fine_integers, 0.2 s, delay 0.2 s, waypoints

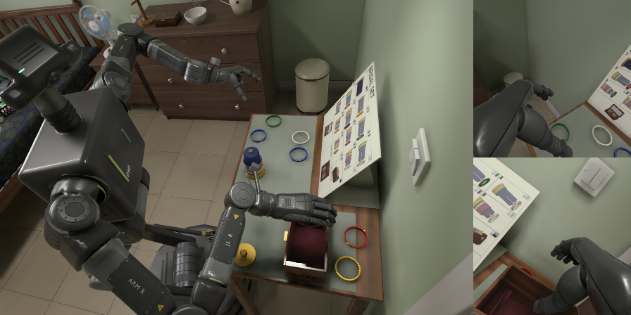R 543 -172 163, 46 -4 -89, 87 -20 46, 84, tips 15 -3 124, 21 96 125, 4 97 125, -12 96 122, -28 96 107. L 441 374 203, 58 -35 -74, -58 -81 -8, 94, tips 15 8 124, 23 -101 126, 7 -101 125, -9 -40 66, -21 -39 60. Camera 430 -557 915, -8 64 -76, 98 -9 -18
54308,-17228,16282,21533,17405,4942,8424,1502,-302,12434,2104,9583,12511,405,9661,12521,-1241,9649,12166,-2790,9625,10650,44150,37438,20257,26477,-8990,10534,9430,1541,785,12436,2344,-10140,12575,672,-10150,12519,-946,-3989,6589,-2104,-3882,5957

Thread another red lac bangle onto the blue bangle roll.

63963,-18266,14124,22800,18777,2829,8338,1502,-260,12464,2100,9581,12510,404,9620,12532,-1248,9670,12171,-2822,9710,10612,44125,37438,20278,26475,-8991,10529,9340,1546,789,12460,2335,-10065,12527,666,-10181,12509,-949,-3986,6579,-2127,-3927,5919
